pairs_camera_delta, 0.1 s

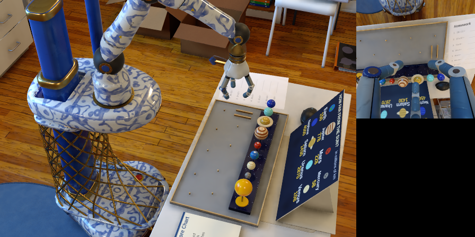R 209 -99 1782, 4 72 70, 82 -42 39, 60, tips 0 -38 147, 33 19 147, -33 19 147. Camera 1378, -3 -72 -69

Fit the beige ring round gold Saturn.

position x=-22 y=-8 z=+3 rotation rx=-0.2 ry=-0.5 rz=+0.5 grip=+1 thumb thumb_x=+0 thumb_y=+0 thumb_z=+0 index index_x=+0 index_y=+0 index_z=+0 middle middle_x=+0 middle_y=+0 middle_z=+0
